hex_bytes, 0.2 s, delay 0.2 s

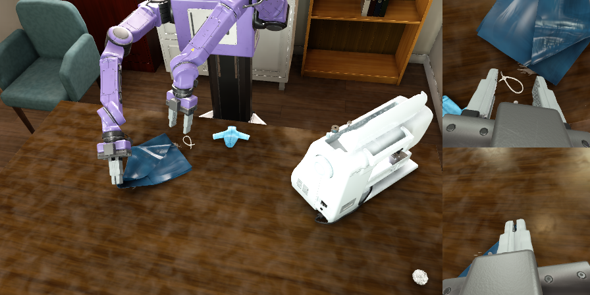R -387 842 643, 9 59 -81, -99 10 -4, 4. L -198 809 845, -20 95 -23, -84 -4 55, 52. Camera 923, -5 74 67, 100 7 0

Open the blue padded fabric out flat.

800800800800800800F0D8938D19AE81C7CA88572F
